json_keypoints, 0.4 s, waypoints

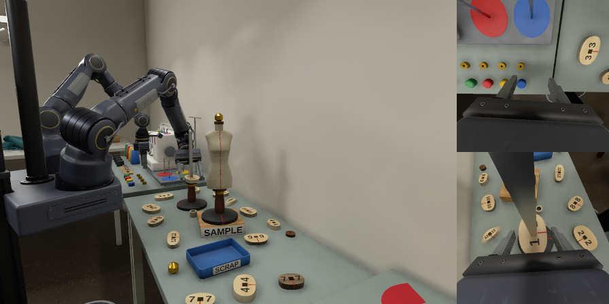R 487 -138 133, -29 -57 -76, -89 46 0, 75. L 472 208 132, 0 0 -100, -42 -91 0, 66. Base. Camera -250 -1009 429, 73 66 -17, 67 -75 0
{"right": {"points": [522.4, -69.5, 224.5, 529.5, -160.2, 132.9, 444.9, -116.7, 132.7]}, "left": {"points": [472.2, 207.7, 252.4, 454.2, 168.9, 132.4, 490.4, 246.6, 132.4]}, "base": [0.0, 0.0, 0.000]}

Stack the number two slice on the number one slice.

{"right": {"points": [516.1, -37.0, 247.5, 537.7, -121.8, 152.5, 447.4, -92.0, 153.0]}, "left": {"points": [471.6, 207.3, 252.9, 453.5, 168.6, 132.9, 489.8, 246.2, 132.9]}, "base": [0.4, 0.5, 0.000]}
